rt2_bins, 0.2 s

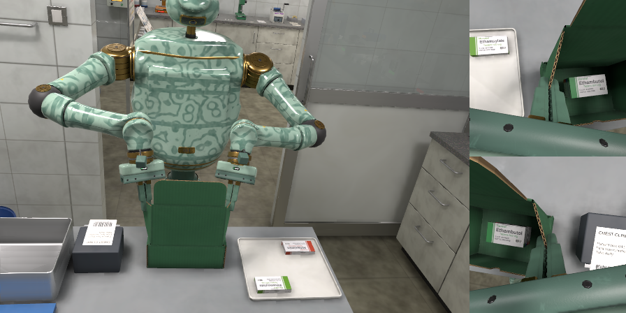R 517 -126 179, 36 12 -92, 31 -95 0, 2. L 515 105 177, 52 -18 -83, -33 -95 0, 2. Base. Camera 1438 -88 822, -87 18 -46, 15 98 10

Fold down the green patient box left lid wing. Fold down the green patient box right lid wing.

0 126 133 128 128 128 99 255 126 122 127 128 128 157 255 128 128 128
